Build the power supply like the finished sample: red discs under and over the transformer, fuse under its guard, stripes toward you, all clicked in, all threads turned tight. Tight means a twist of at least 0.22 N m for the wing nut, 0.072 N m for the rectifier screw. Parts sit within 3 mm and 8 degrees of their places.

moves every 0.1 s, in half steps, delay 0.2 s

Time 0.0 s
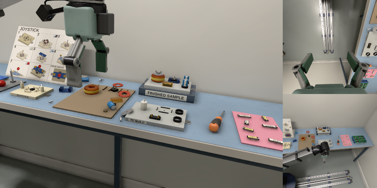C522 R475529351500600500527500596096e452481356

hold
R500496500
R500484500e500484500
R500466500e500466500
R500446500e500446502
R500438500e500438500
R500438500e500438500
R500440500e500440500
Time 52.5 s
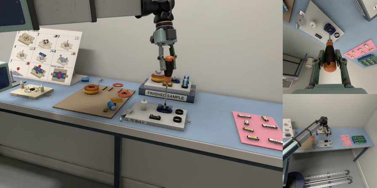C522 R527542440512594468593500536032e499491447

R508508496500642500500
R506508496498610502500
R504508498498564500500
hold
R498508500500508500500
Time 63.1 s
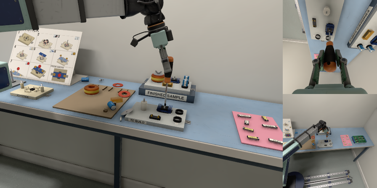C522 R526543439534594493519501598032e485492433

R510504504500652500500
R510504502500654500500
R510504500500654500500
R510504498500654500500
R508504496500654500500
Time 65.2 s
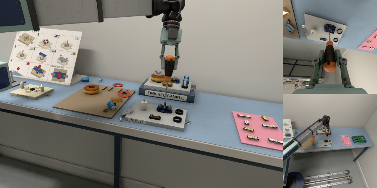C522 R528542440504594466599501513032e504491448

R494498492500352500500
R496498492500354500500
R498500490500356500500
R500500490500360498500
R502500492500362498500
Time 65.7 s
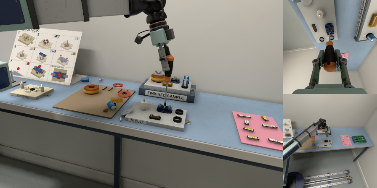C522 R526542439532594488533501595032e486491435

R502498492500362498500
R504498492500362500500
R506500492500362500500
R508500494500360500500
R510500496500356500500
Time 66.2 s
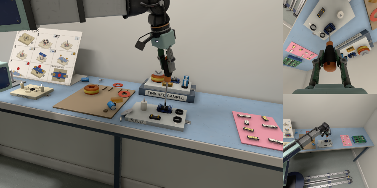C522 R526542437529594519444500583032e488491417

R510500498500352498500
R510500502500348500500
R510500502500348500500
R508498504500348500500
R506502504500366500500
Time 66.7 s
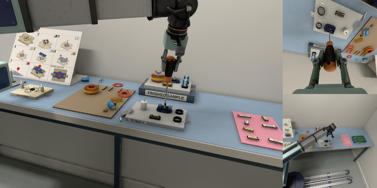C522 R528542436498594534400501492032e508491411

R504508504500412500500
R500512502500478500500
R496510498500554500500
R494508494500608500500
R492506494500640500500
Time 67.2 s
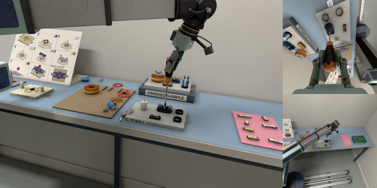C522 R530543437471594519446500416032e522491420

R490506496500650500500
R490506500500654500500
R490506502500652500500
R492506504500648502500
R494506504500644502500
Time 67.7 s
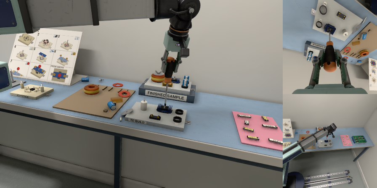C522 R528543436498594535400501492032e505492410

R496506506500640502500
R496506506500636500500
R498506508500634500500
R500506508502634500500
R502506508502636500500
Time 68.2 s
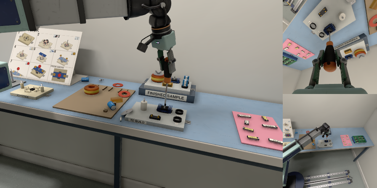C522 R526543438529594519443501582032e487492419

R504506508500640500500
R506506508500644500500
R506506508500648500500
R508506506500652500500
R508506504500654500500
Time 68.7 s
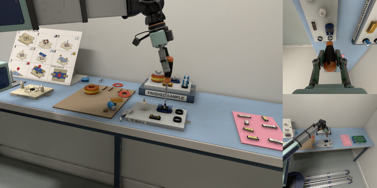C522 R526543439531594486539501592032e486492437

R510506502500654500500
R510506500500654498500
R510506498500654500500
R510506496500654500500
R508506496500630500500
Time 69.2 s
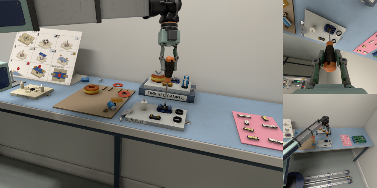C522 R528543440501594465600501506032e506492449

R504506496500584500500
hold
hold
hold
hold
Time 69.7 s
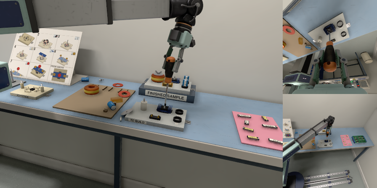C522 R530543440476594475574501433032e521492444

R500498500
R500494500500494500500
R496492502500452500500
R494494504500404500500
R490496504500366498500
R490498502500352498500
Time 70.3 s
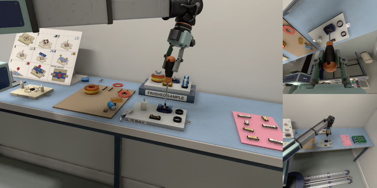C522 R530542440477594474577501437032e520491445

R490498498500348500500
R490500498498348500500
R492500496498348500500
R492500494500350500500
R494498492500352500500
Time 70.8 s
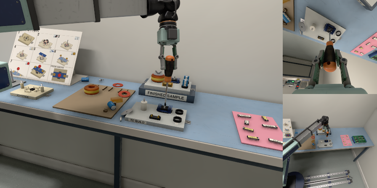C522 R528542440511594468594501535032e499491447

R494500492500354500500
R496500492500356500500
R498498490500360500500
R502498490500362500500
R504498492500362498500
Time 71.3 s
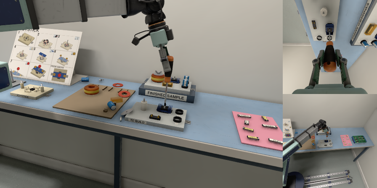C522 R526542439533594492522501597032e484491431

R506500492500362498500
R506500494500362498500
R508500496500360500500
R508500496500356500500
R510500498500350500500
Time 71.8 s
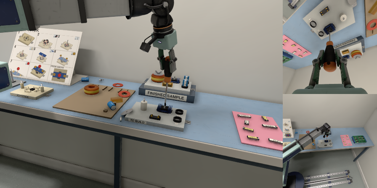C522 R527542437522594527422501562032e491491414

R510500500500348500500
R510500502500348500500
R510500504500348500500
R508502506500366500500
R504508504500412500500
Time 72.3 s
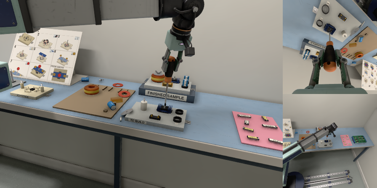C522 R529542437487594532408501460032e512491412

R500512502500478500500
R496510496500554500500
R494508494500610498500
R492508494500640500500
R490506496500650500500
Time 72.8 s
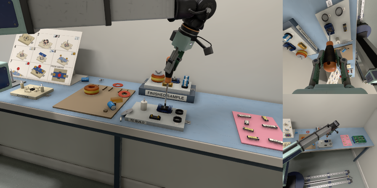C522 R530543437473594522439500421032e521492418

R490506500500654500500
R490506502500652500500
R492506504500648500500
R494506504500644502500
R496506506500640502500
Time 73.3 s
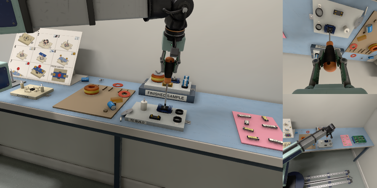C522 R528543437506594534401501515032e500492411

R496506506500636500500
R498506508500634500500
R500506508500634500500
R502506508502636500500
R504506508502640500500
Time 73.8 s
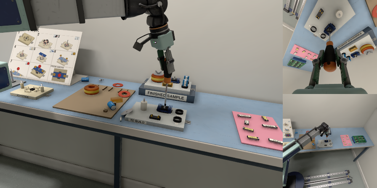C522 R526543438532594513460501592032e485492422

R504506508500644500500
R506506508500648500500
R508506506500652500500
R510506504500654500500
R510506502500654500500
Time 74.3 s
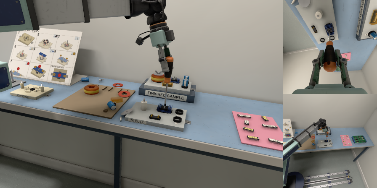C522 R527543440528594479558501582032e489492440

R510506500500654498500
R510506498500654498500
R508506496500654498500
R508506496500630500500
R504506496500584500500
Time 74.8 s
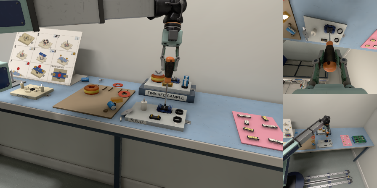C522 R528543440497594465600501495032e510492449

R502506498
hold
hold
hold
R500500500
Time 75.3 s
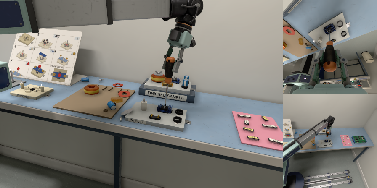C522 R530543440476594475573501432032e521492444

R500494500500494500500
R496492502500452500500
R494494502500404498500
R490496504500366498500
R490500502500352500500
R490498500500348500500
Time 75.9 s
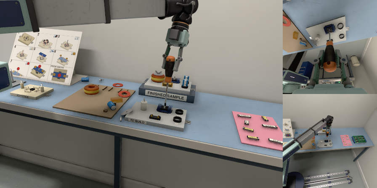C522 R529542440482594471587501450032e517491446

R490500498500348500500
R490500496500348500500
R492500494500350500500
R494498492500352500500
R496498492500354498500
